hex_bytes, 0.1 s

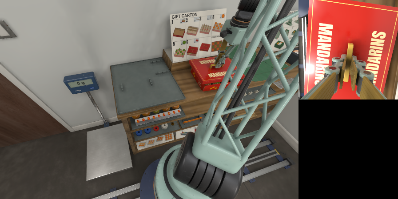R 443 504 684, -1 100 3, -19 -3 98, 10. Camera 640, 0 79 61, 100 0 0

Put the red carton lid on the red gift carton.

7BC80582B800800800FFF
